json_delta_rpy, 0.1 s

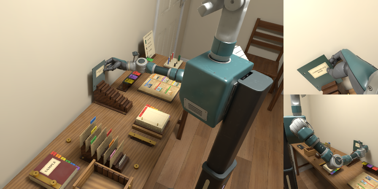R 708 -2 192, 18 94 -29, 98 -13 16, 0, tips 15 38 124, 24 54 125, 6 54 125, -10 40 62, -21 40 56. Base. Camera -276 758 955, 53 -60 -60, -70 -71 9

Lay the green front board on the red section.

{"arm": {"position": {"x": 0.3, "y": 0.3, "z": 3.0}, "rotation": {"roll": -0.6, "pitch": 0.4, "yaw": 1.6}, "ring": {"ring_x": 0.0, "ring_y": 0.0, "ring_z": -1.6}}}
